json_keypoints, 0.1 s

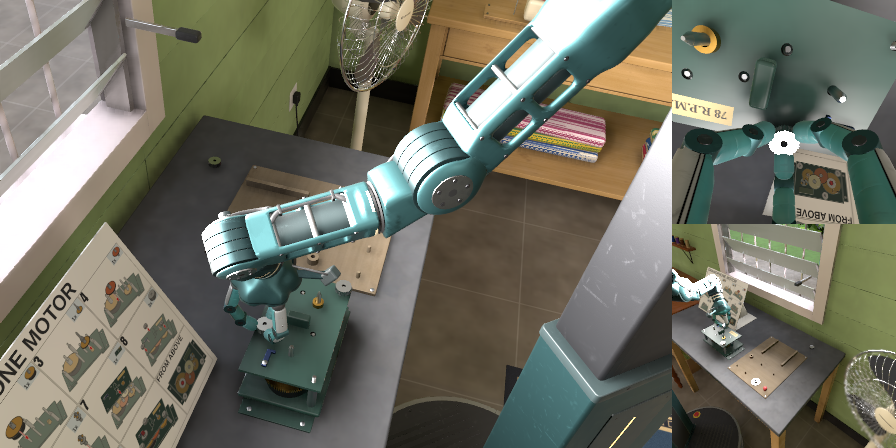R 173 417 94, 0 0 -100, -60 80 0, 19, tips 0 -18 151, 15 9 151, -15 9 151. Base. Camera -383 618 892, 63 -34 -70, -40 -91 9
{"arm": {"points": [172.5, 416.4, 214.3, 184.3, 401.2, 94.3, 161.1, 432.2, 94.3], "thumb": [0.0, -17.7, 151.0], "index": [15.5, 8.9, 151.1], "middle": [-15.1, 8.7, 150.6]}, "base": [0.0, 0.0, 0.000]}

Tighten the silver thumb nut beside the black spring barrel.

{"arm": {"points": [173.2, 417.9, 217.1, 180.0, 406.2, 97.1, 166.1, 428.3, 97.0], "thumb": [0.0, -19.7, 152.0], "index": [16.5, 9.9, 152.1], "middle": [-16.1, 8.7, 151.6]}}
